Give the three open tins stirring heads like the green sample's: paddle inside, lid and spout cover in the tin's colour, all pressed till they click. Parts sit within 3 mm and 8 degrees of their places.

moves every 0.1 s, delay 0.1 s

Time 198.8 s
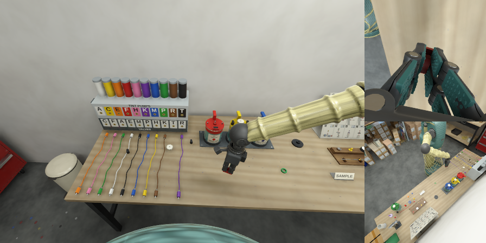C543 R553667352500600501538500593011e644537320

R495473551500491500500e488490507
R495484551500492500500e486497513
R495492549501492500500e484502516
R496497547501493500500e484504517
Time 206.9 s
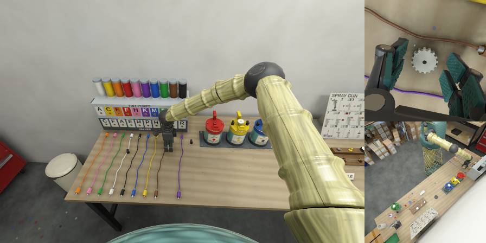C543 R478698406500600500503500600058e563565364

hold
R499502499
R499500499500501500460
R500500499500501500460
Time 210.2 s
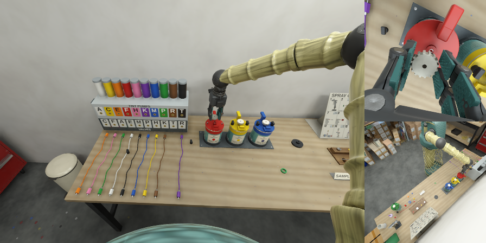C543 R546654425499600500600501507038e607532344

hold
R499499500500500500500
hold
hold
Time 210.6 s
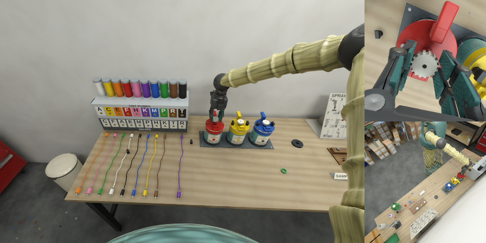C543 R548657426500600500600500504038e607533345

R501500501
R502501502
R501503502
R500505501
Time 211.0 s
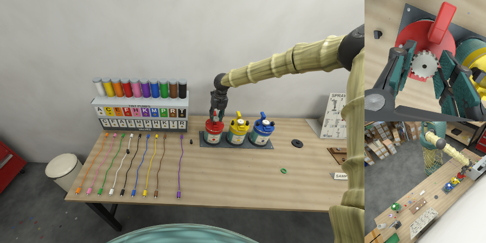C543 R548658427500600500600500503038e607534346

R499505500
R499505499
R500505499
R500506500
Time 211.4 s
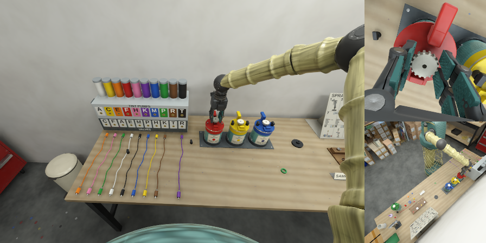C543 R548660427500600500600500504038e606534346

R500506500
R500505500
R500504500
R499505500
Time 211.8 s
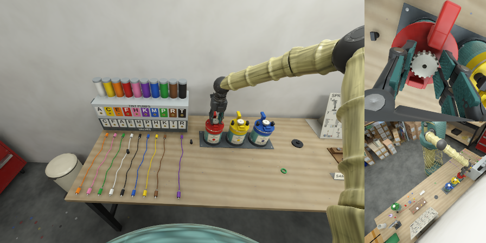C543 R548662427500600500600500504038e606536347

R500507500
R500510500e502508502
R500512500
R500514500
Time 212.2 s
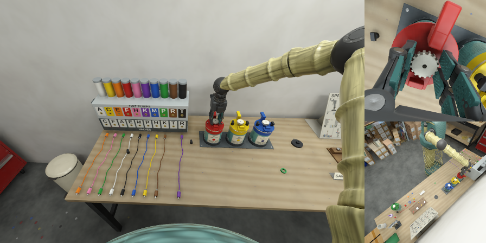C543 R548663427500600500600500504038e606537348

R500515500
R500516500
hold
R500502502
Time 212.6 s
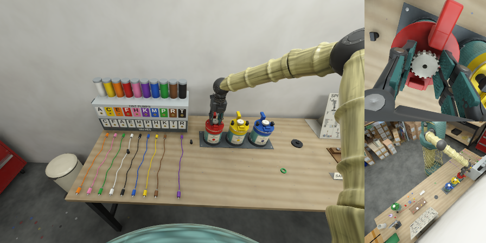C543 R548663427500600500600500503037e606537348

R500502501
R500502501
hold
hold
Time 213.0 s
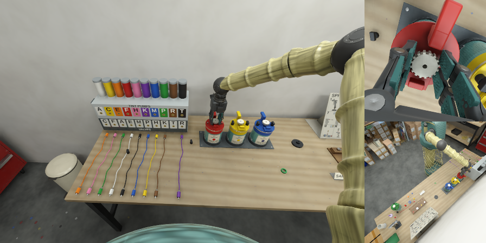C543 R548663427500600500600500504037e606536347

hold
R500500500
hold
hold
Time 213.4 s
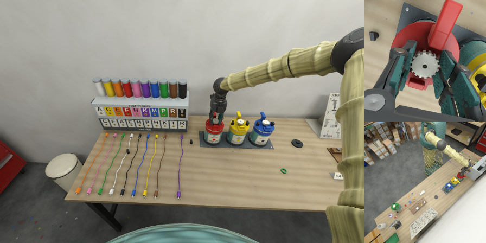C543 R548663427500600500600500504037e606536347

hold
R499500501500500500510
R499500501500500500505
hold
hold
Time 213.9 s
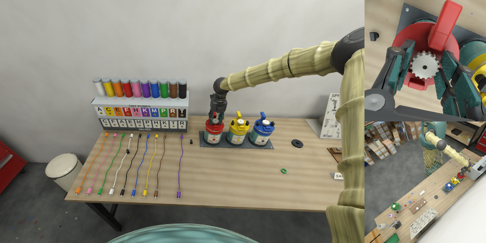C543 R548663427500600500600500504042e606536347

R500500499
hold
hold
R500493500
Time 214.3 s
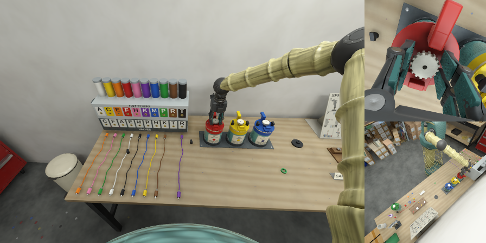C543 R548663427500600500600500504042e606536347

R500486500
R499483499
R499485498
R499492499
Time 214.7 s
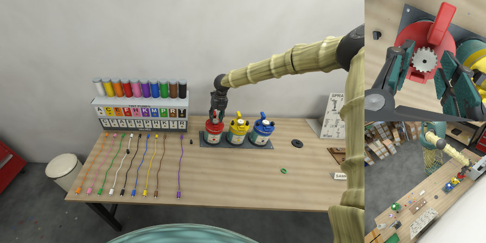C543 R548657427500600500600500503042e606533345

hold
hold
hold
R500499499500500500471
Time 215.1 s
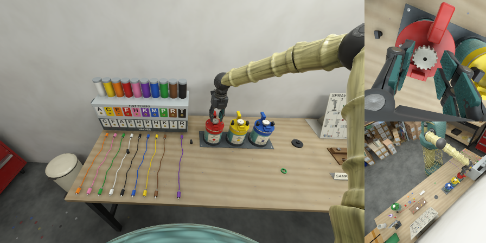C543 R548657427500600500600500503042e606532345

hold
hold
R499500500
hold
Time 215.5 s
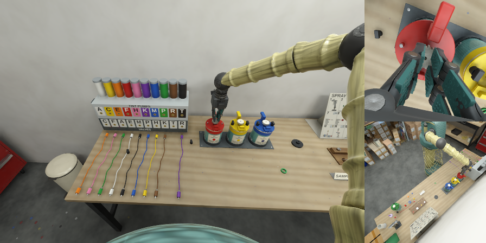C543 R548657426500600500600500503013e606532345

hold
hold
R500501500
R500503500
R500505500
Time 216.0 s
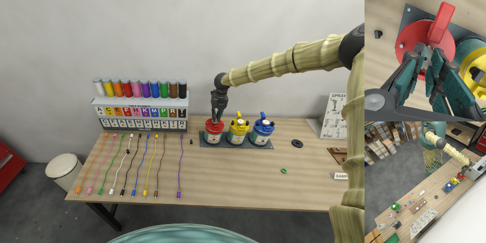C543 R548657427500600500600500503013e606532345

R500505499
R500505499e502505501
R499505500
R499506500
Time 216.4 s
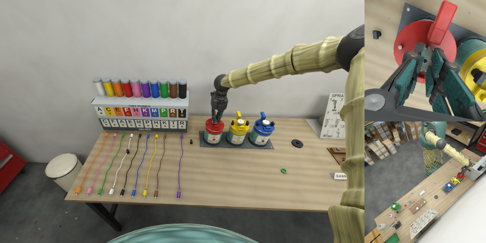C543 R548659426500600500600500504013e606534346

R499507499
R500509499
R500512500
R500514500
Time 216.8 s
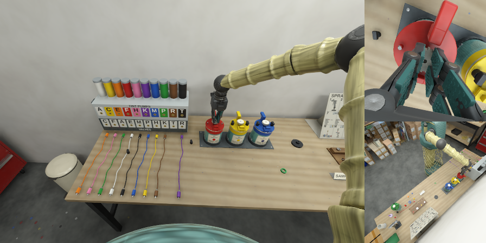C543 R548659427500600501600500504013e606534346

R500516500
R500519500
R500521499
R500523500
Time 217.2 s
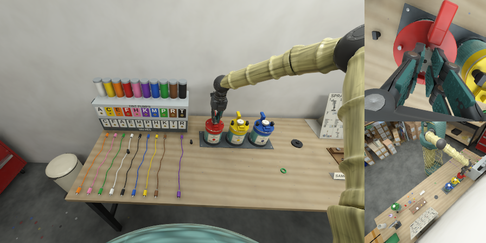C543 R548660428500600501600500504013e606535347

R500502501
hold
hold
hold
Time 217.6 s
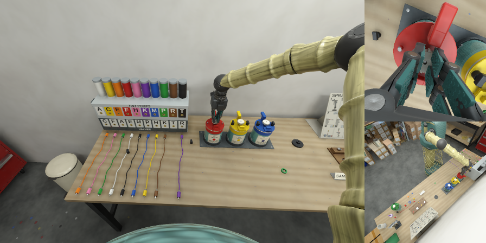C543 R548659427500600500600500503013e605533346

hold
hold
R500493499
R498483498499500501523
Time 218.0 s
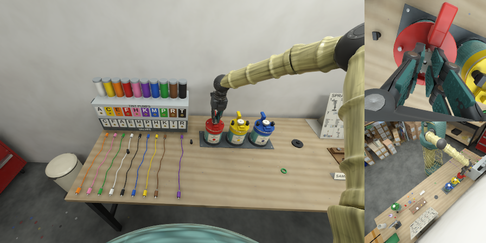C543 R548659427500600500600500504013e605534346

R488478496500499500500e500490496
R477481494500498500500
R464488492500496500500
R458495490500496500500
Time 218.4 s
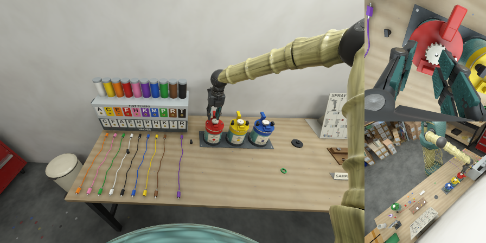C543 R539651424500600500600500507036e602529345

R457500489500496500500e476497509
R460506490500495500500e478503510
R463520491500495500500e476510513
R466536491500494500500e474518516
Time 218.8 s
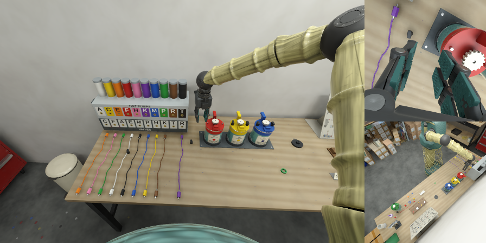C543 R524653421500600500599500513036e594528348

R473547493500494501500e477526517
R482551496500494501500e482531516
R491550497500495500500e486532514
R496545498500496500500e490529511
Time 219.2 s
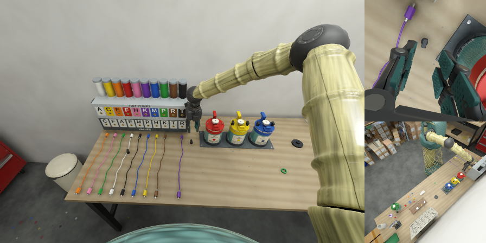C543 R513673418500600499598500522036e584538355

R498535499
R499523499501498500500
R499511500
hold
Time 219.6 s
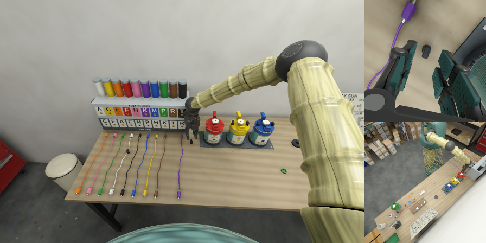C543 R513687417500600500597500525036e580548359

hold
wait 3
R501499500
hold
hold
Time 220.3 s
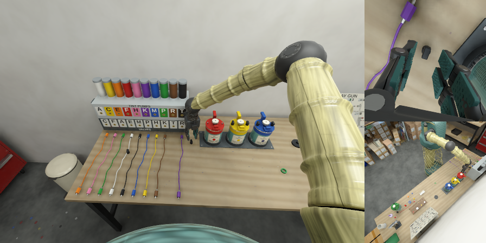C543 R513687418500600500597500525036e580548359

hold
R500509500500501500492
R501519500500503500500
R501523500e498517504
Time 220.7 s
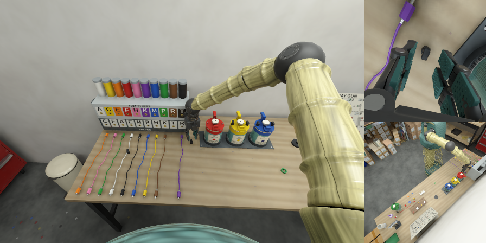C543 R513691418500600500597500523028e579551360

R500521500
R500516500500501501500
R500511499
R500505500500500500500
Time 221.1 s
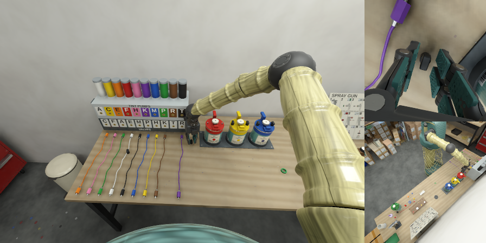C543 R513698418499600500598501522028e578556361

hold
hold
R499500499500500500472
hold
hold
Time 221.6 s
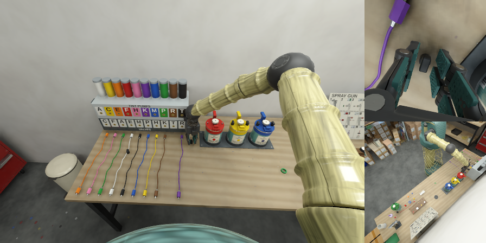C543 R513699418500600500597500522028e578557361

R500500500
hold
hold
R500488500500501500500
